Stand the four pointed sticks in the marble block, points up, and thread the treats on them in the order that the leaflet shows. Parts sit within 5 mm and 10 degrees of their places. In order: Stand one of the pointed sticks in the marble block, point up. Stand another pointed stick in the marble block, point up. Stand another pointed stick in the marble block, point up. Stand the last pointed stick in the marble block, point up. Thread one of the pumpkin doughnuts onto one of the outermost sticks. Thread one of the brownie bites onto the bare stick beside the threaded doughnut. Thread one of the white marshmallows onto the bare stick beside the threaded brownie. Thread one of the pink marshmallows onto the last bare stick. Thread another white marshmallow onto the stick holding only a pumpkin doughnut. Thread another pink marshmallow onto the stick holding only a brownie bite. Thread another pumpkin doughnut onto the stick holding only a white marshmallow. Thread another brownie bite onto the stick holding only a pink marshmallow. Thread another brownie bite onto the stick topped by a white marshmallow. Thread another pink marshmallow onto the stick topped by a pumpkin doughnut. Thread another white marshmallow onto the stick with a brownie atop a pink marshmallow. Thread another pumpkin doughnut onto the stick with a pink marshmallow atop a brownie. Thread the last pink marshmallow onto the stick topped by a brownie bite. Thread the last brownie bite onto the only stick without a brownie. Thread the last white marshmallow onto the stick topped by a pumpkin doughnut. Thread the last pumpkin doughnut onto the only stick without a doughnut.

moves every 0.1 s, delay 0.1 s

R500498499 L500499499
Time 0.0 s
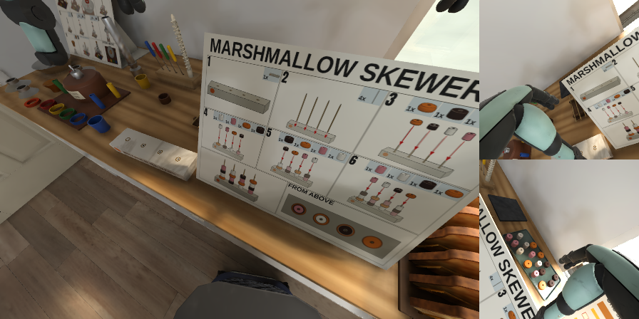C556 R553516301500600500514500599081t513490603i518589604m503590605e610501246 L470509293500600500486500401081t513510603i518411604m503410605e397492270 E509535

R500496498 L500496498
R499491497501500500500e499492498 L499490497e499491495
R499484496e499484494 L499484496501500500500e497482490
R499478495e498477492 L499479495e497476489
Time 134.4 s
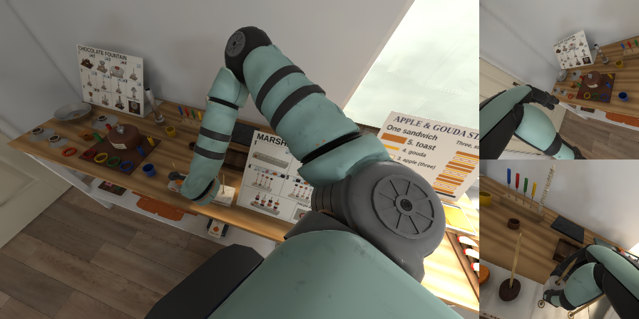C551 R476627330471595515545500589018t512524605i518553606m503555606e504529337 L412522282500600500563500422081t513510603i518411604m503410605e392496200 E461547

R501520499
R502512499
R501505499
hold
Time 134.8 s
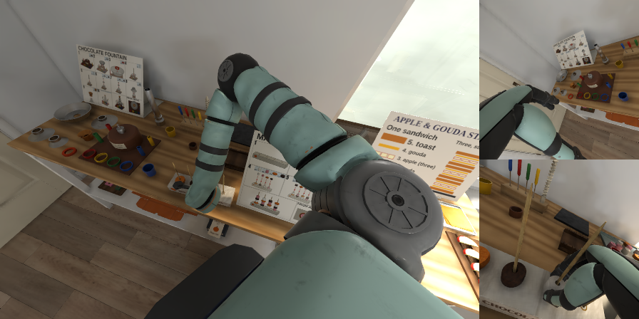C551 R476637330471595515545500589018t512524605i518553606m503555606e501538337 L412522282500600500563500422081t513510603i518411604m503410605e392496200 E461547

R501499500
Rt502506499
hold
hold
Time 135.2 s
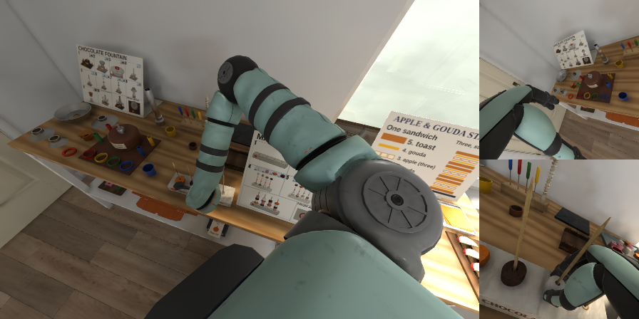C551 R476638330471595515545500589018t512524605i518553606m503555606e501539337 L412522282500600500563500422081t513510603i518411604m503410605e392497200 E461547

R501499499t500504499m500498499
R501500499t500501500i500499500m500499500
Rt499499500i500501500m500501500
R501498500t500499500i500502500m500502500
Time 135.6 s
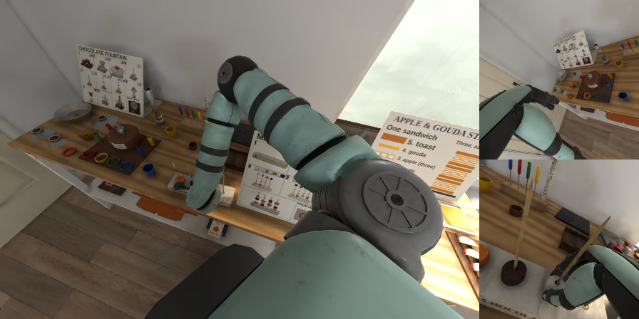C551 R476638330471595515545500589018t513524605i518554606m503555606e501539337 L412522282500600500563500422081t513510603i518411604m503410605e392497200 E461547

R501490499t500498500i500502500m500503500
R502479499t500498500i500503500m500503500
R502466499t500495500i500506500m500505500
R501456499t500491500i500510500m500509500
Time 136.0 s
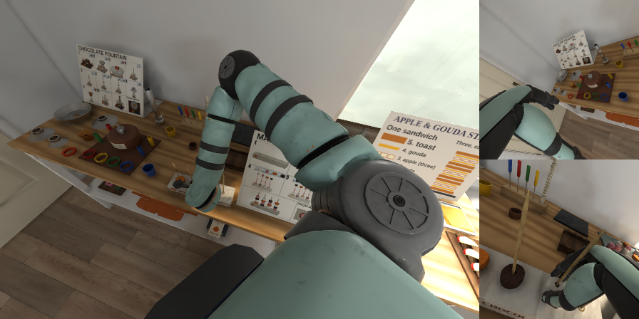C551 R476634330471595515545500589023t513522605i518556606m503558606e502535337 L412522282500600500563500422081t513510603i518411604m503410605e392496200 E461547

R501449500m500507500
R502446500m500504499
R505447504500504500500
R507451509500509500500
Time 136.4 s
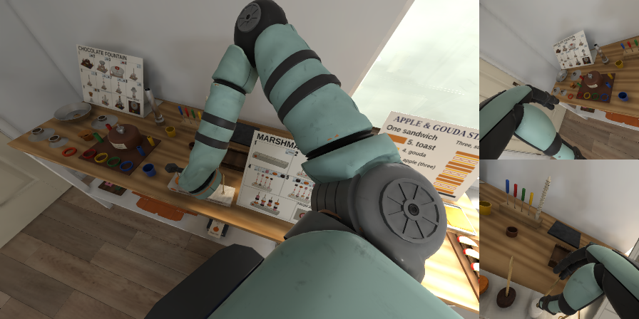C551 R476613330471594515544500590039t513514605i518566606m503565606e510517336 L412522282500600500563500422081t513510603i518411604m503410605e392497200 E461547

R510460515500514500500
R512468520501517500500
R512471522501518500500
R513473522500519499500
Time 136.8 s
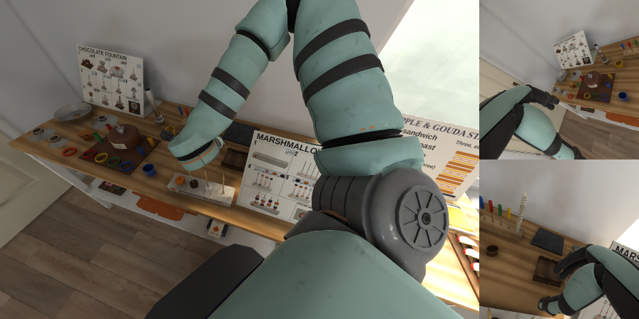C551 R480595336473594520561500580040t513513605i518566606m503566605e523504334 L411522282500600500563500422081t513510603i518411604m503410605e392497200 E461547

R514475522500519499500
R515477522500519500500
R516481522501519500500
R517485523501519500500
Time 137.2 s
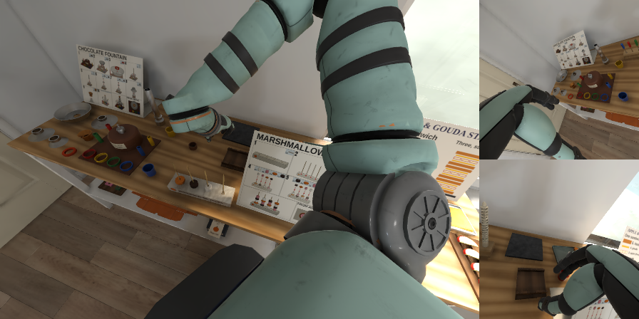C551 R486584346480595526581501559040t513513605i518566606m503566605e533499333 L412522282500600500563500422081t513510603i518411604m503410605e392497200 E461547

R519490523500519499500
R520495524500519499500
R521499524501518500500
R523503524501519500500e511514510
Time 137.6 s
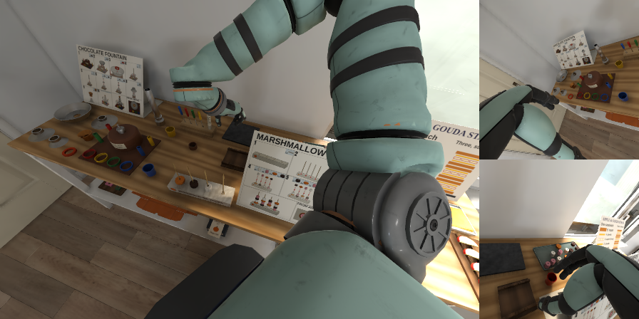C551 R494580357489595530594500533040t513513605i518566606m503566605e538499333 L412522282500600500563500422081t513510603i518411604m503410605e392497200 E461547

R524508525501519500500e511520513
R526512525501518500500e509520512
R527514524501518500500e510522512
R527516522500519500500e509521511
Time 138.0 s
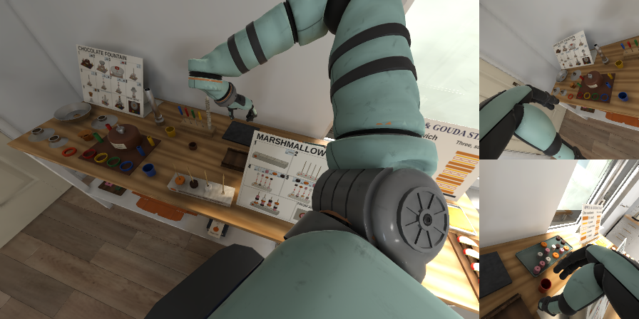C551 R505584369498595533600500505040t513513605i518566606m503566605e543506338 L412522282500600500563500422081t513510603i518411604m503410605e392497200 E461547

R528519521500519500500e506521510
R528521519501518500500
R529522516501518500500
R530524513501518500500
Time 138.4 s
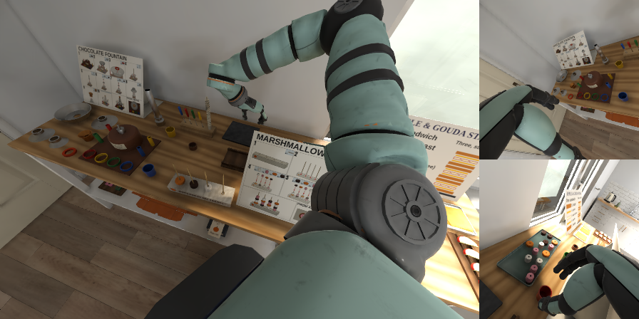C551 R517593378508595531597500476040t513513605i518566606m503566605e547516342 L411522282500600500563500422081t513510603i518411604m503410605e392497200 E461547

R531526512501518500500
R532528510500519500500
R532530508500519500500
R533531505501518500500
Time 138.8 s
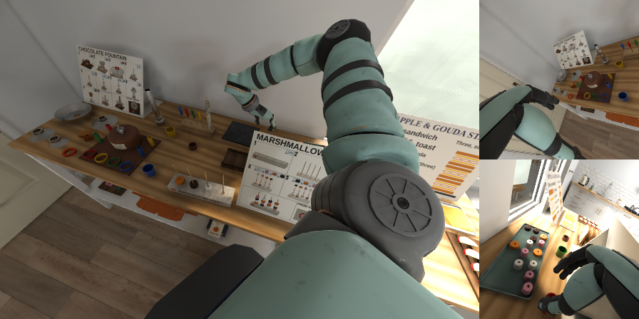C551 R531605384517595528586500449040t513513605i518566606m503566605e550525345 L411522282500600500563500422081t513510603i518411604m503410605e392497200 E461547

R533532504501518500500
R533532504500518500500
R533532504500518500500
R531533504501517500500
